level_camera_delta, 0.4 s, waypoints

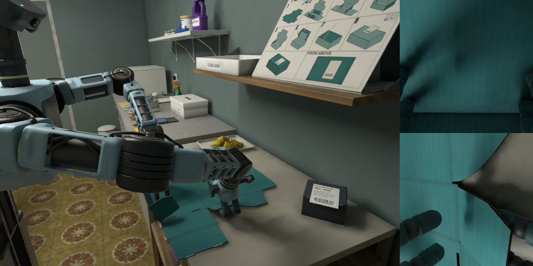R 49 494 714, -17 87 46, 34 49 -81, 42, tips 19 -29 113, 19 29 114, -19 29 113, -19 -29 113. L -176 509 826, 0 100 0, 38 0 -93, 112, tips 19 67 130, 19 -66 131, -19 -66 131, -19 66 132. Base. Camera 1403, -1 33 95, 100 4 0

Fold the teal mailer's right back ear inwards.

R482480546466500489499t500500500i500499499m500500500r500500500 L500505500498500504499t500499501i500501501m500503502r500498500 B500500500
